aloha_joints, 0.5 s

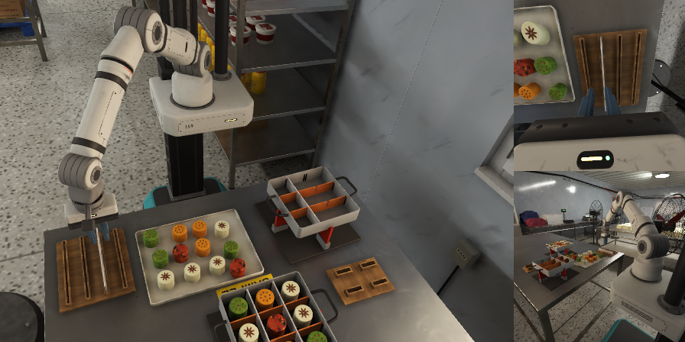R joints 35 51 75 0 54 -37, 597 -375 119, 0 0 -100, 3 -100 0, 19. Torso joints 539. Base. Camera 1299 -291 933, -67 32 -67, 36 93 8
[0.609, 0.890, 1.315, -0.001, 0.938, -0.639, 0.17, 0.539, 0.000, 0.000, 0.000]

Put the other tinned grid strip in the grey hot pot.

[0.625, 0.965, 1.295, 0.000, 0.873, -0.646, 0.17, 0.539, 0.000, 0.000, 0.000]
